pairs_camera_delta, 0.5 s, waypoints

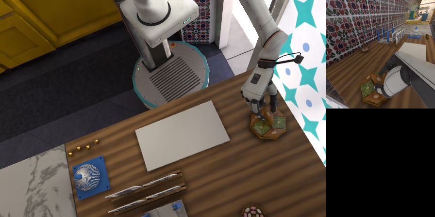R 434 18 901, 50 71 49, -80 60 -6, 16, tips 21 40 177, 21 92 178, 9 62 98, -14 58 87, -31 57 79. Base. Camera 1011, -18 -32 -93

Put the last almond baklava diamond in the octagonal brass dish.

position x=+6 y=+2 z=+7 rotation rx=+0.0 ry=+0.3 rz=-0.5 grip=-15 thumb thumb_x=+0 thumb_y=+4 thumb_z=+0 index index_x=+0 index_y=-3 index_z=-1 middle middle_x=+0 middle_y=+0 middle_z=+0 ring ring_x=+0 ring_y=+1 ring_z=+1 little little_x=+0 little_y=+0 little_z=+0 | base forward=+0 left=+0 turn_left=+0.0
